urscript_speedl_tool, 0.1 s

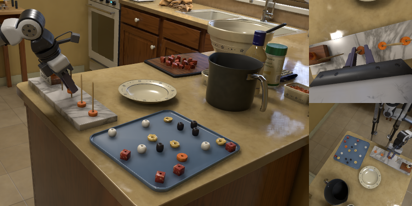R -226 410 992, 38 88 29, 60 0 -80, 23. Camera 466, 3 41 91, 100 -7 0

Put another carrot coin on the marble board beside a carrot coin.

speedl(in_tool([-0.021, 0.000, 0.039, 0.00, 0.00, 0.00]), a=5)
rq_move(255)
